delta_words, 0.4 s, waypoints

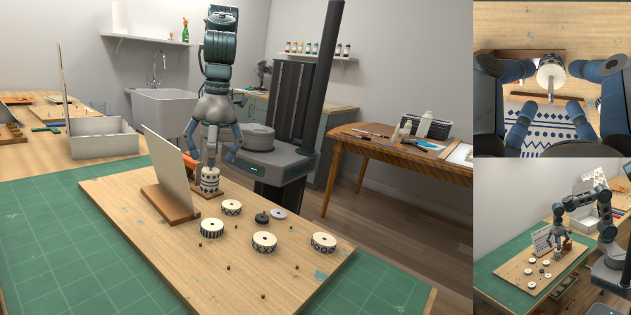R -39 244 666, 0 100 0, 1 0 -100, 64, tips 0 -41 157, 41 0 158, 0 41 158, -43 0 157. Base. Camera 374, 3 34 94, 100 -10 0

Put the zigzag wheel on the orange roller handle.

R right 20 up 12 near 24 cw 1 open 1t500499499i501500500m500501500r500500500 B500500500
